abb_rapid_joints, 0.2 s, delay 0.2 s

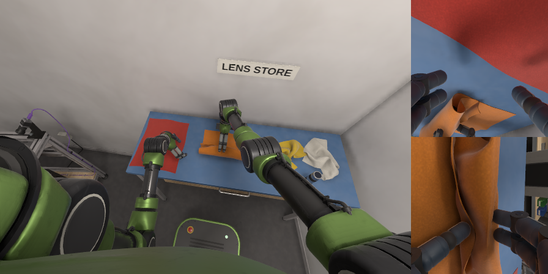R joints -21 45 27 2 -78 -160, 538 -3 876, -72 -1 -70, -70 -1 72, 23, tips 0 -18 143, 12 22 145, -12 22 146. L joints 7 -12 110 6 -52 -151, 493 209 896, 21 -38 -90, 88 48 0, 72, tips 0 45 146, 12 -44 147, -12 -44 146. Torso joints 720. Base. Camera 101 13 1710, 51 9 -86, 17 -99 0
T_ROB_R: MoveAbsJ [-21.1,45.0,27.5,2.1,-77.7,-160.1], vmax, fine, tool0;
T_ROB_R: g_MoveTo 23.2;
T_ROB_R: Set_thumb [0.0,-18.4,143.4];
T_ROB_R: Set_index [11.5,21.5,145.4];
T_ROB_R: Set_middle [-11.5,22.1,145.7];
T_ROB_L: MoveAbsJ [7.4,-11.7,109.9,5.6,-52.2,-150.7], vmax, fine, tool0;
T_ROB_L: g_MoveTo 71.5;
T_ROB_L: Set_thumb [0.0,45.0,145.5];
T_ROB_L: Set_index [11.5,-43.7,146.6];
T_ROB_L: Set_middle [-11.5,-43.6,146.4];
Set_torso [719.6];
Set_base [0.0,0.0,0.0];

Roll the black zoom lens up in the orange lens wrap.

T_ROB_R: MoveAbsJ [-21.0,44.9,27.4,2.2,-77.5,-160.2], vmax, fine, tool0;
T_ROB_R: g_MoveTo 2.8;
T_ROB_R: Set_thumb [0.0,-10.6,141.2];
T_ROB_R: Set_index [11.5,13.3,143.5];
T_ROB_R: Set_middle [-11.5,13.8,143.9];
T_ROB_L: MoveAbsJ [7.4,-11.6,109.8,5.6,-52.2,-150.7], vmax, fine, tool0;
T_ROB_L: g_MoveTo 71.8;
T_ROB_L: Set_thumb [0.0,45.6,145.5];
T_ROB_L: Set_index [11.5,-44.1,146.6];
T_ROB_L: Set_middle [-11.5,-44.0,146.4];
Set_base [-0.1,0.0,0.0];
